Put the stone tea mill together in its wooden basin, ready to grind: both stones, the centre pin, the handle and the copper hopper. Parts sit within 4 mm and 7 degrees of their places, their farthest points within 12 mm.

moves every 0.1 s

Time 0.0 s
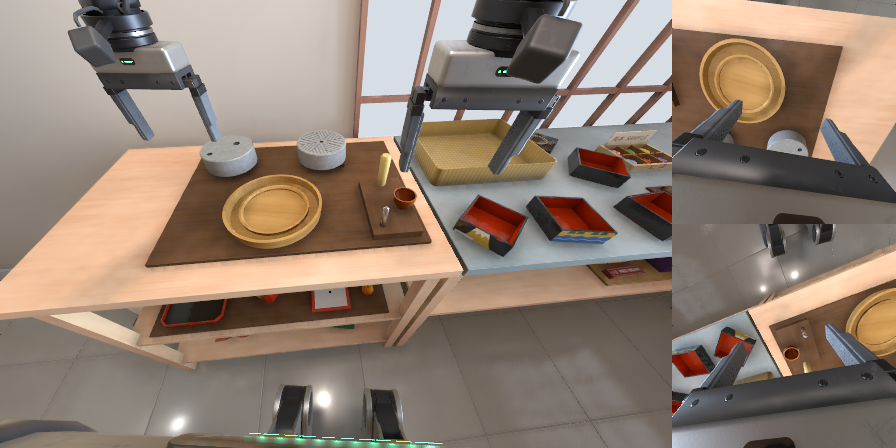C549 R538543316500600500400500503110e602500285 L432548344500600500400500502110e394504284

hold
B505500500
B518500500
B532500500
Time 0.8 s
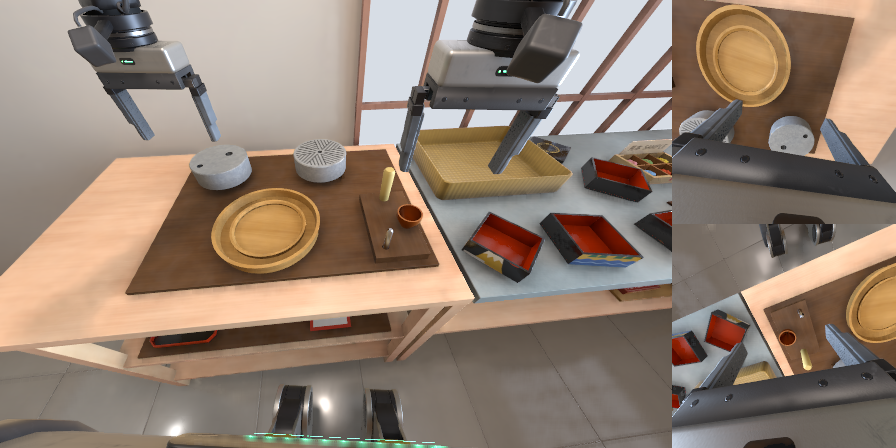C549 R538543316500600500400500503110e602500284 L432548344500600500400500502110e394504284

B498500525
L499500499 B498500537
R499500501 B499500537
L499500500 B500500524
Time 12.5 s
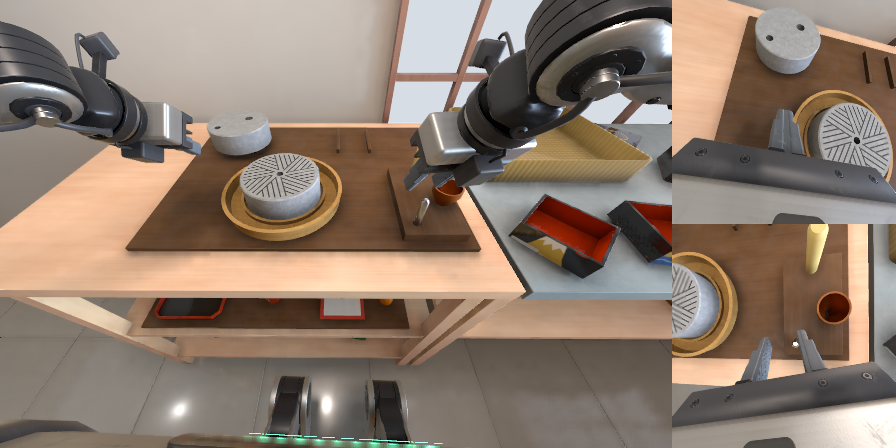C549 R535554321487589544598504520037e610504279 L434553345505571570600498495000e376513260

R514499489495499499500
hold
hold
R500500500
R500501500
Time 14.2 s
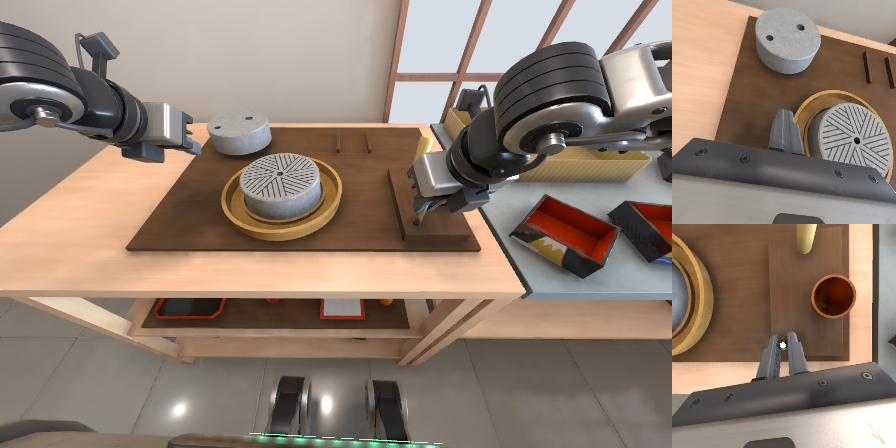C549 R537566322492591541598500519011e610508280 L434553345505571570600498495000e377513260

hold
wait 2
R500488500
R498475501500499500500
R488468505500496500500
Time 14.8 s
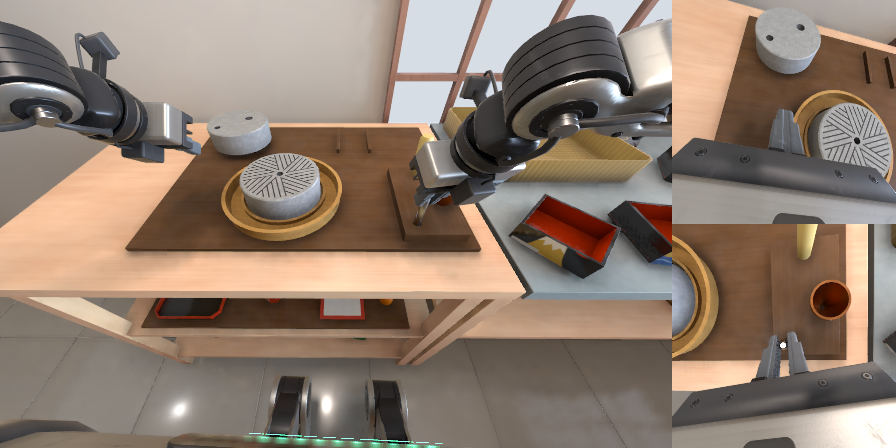C549 R537561322492591541598500519012e610506280 L434553345505571570600498495000e377513260

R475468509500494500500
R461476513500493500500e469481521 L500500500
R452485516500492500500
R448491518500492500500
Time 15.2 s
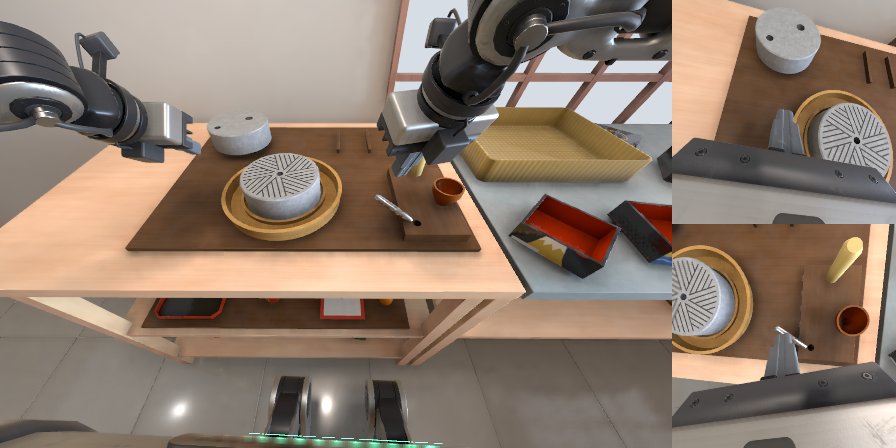C549 R521550327488591540596500529000e598499288 L434553345505571570600498495000e377513260

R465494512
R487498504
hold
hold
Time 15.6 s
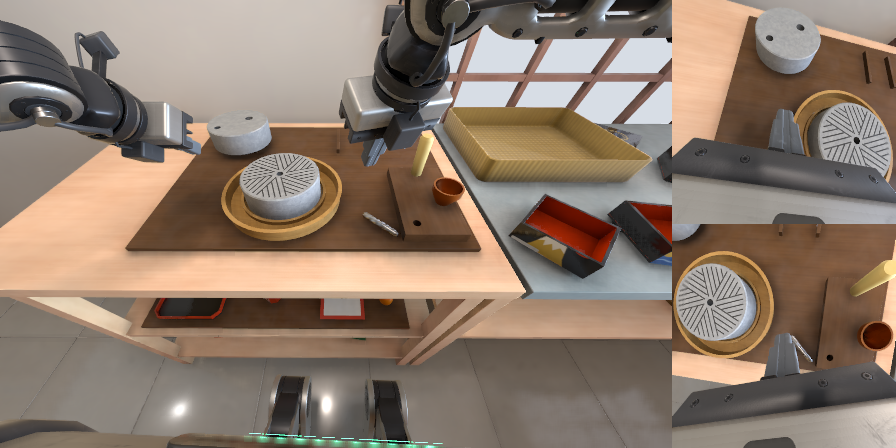C549 R512549330487591540595500533000e590498292 L434553345505571570600498495000e376513260

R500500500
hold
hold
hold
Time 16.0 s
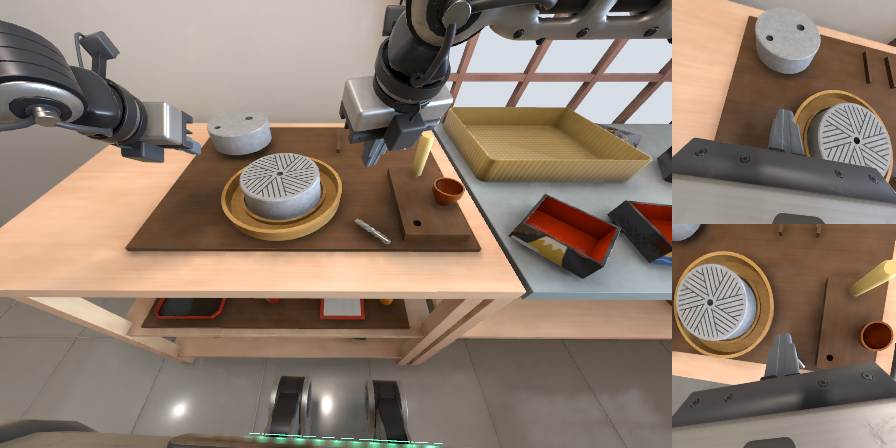C549 R512549330486591540595500533000e590498292 L434553345505571570600498495000e377513260

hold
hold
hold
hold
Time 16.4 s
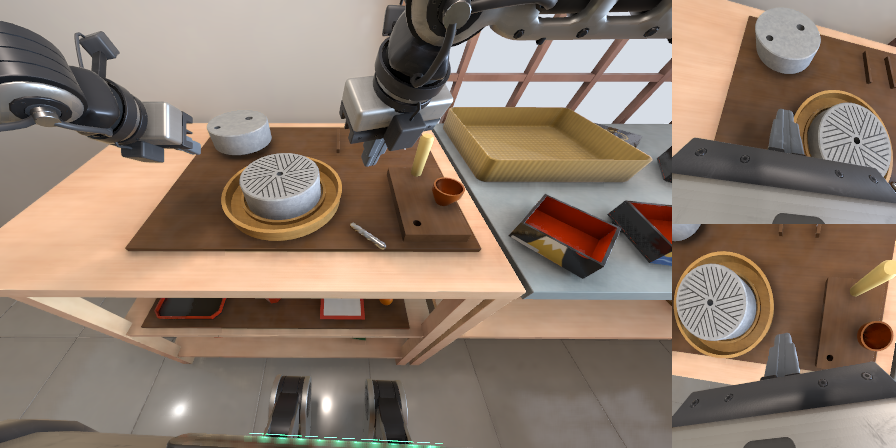C549 R512549330486591540595500533000e590498292 L434553345505571570600498495000e377513260

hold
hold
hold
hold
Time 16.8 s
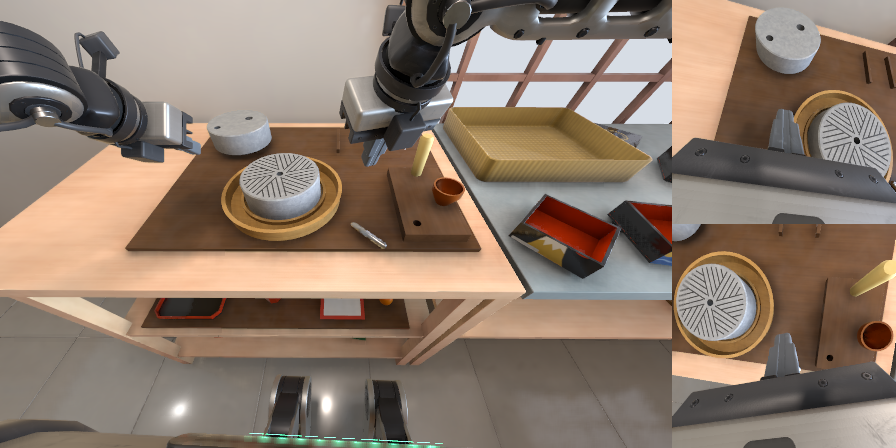C549 R512549330486591540595500533000e590498292 L434553345505571570600498495000e377513260

R499503499497498498537
R498507497495496497500
R497512495492493495500
R497515494489491494500
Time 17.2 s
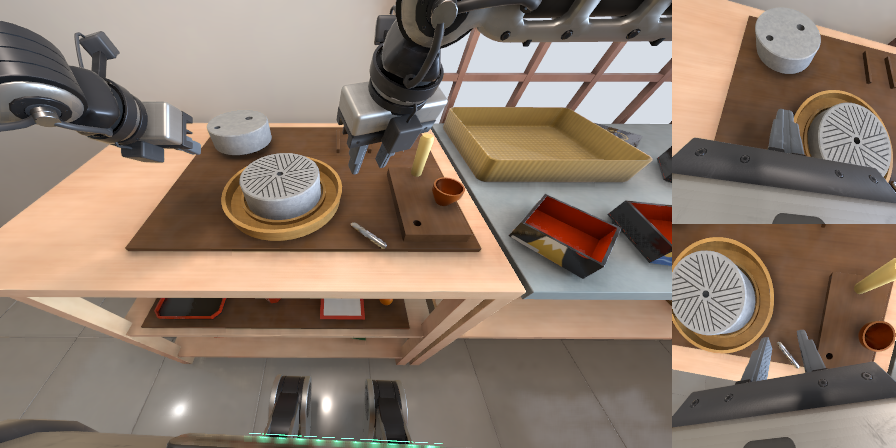C549 R512551329489594533592498538037e588499294 L434553345505571570600498495000e377513260

R497516494488490493500
R497516494488490493500
R497516493488490493500
R497515493488490493500
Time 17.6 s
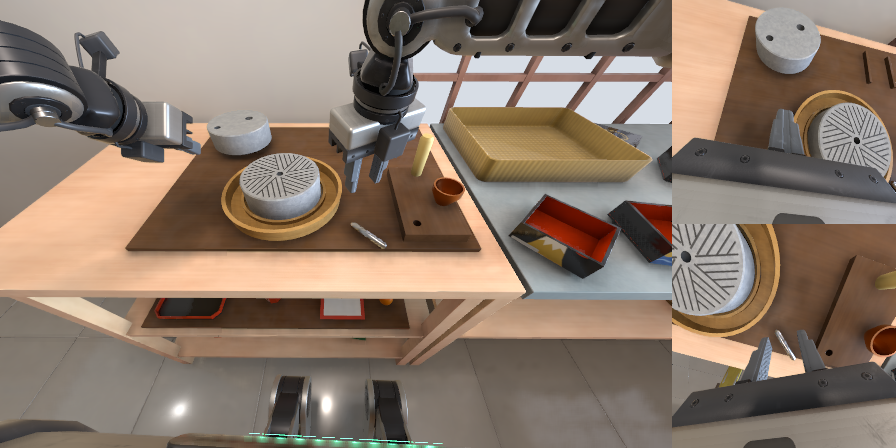C549 R511558326495599514585497552037e582503298 L434553345505571570600498495000e377513260

R497515494488490493500
R497515494489490493500
R498515494489490493500
R498514494489491493500
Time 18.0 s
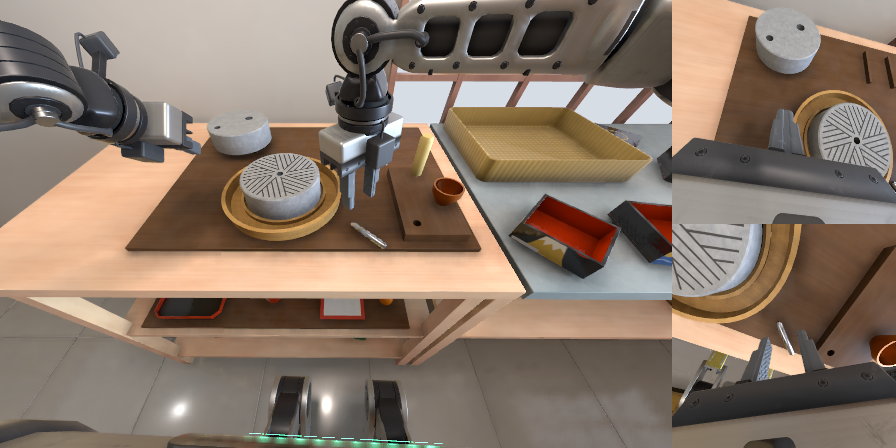C549 R509565323505600497576498565037e575506302 L434553345505571570600498495000e377513260

R498511496491493494500
R498507497494495496500
R500504498497497498500
hold
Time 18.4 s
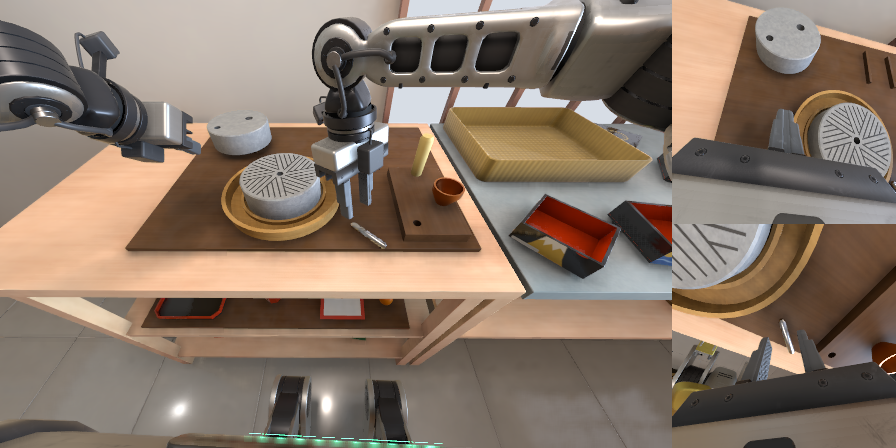C549 R509568322512599488571500571037e570509304 L434553345505571570600498495000e377513260

R500500500
hold
R500501500
R500507499
R501514498500499500488
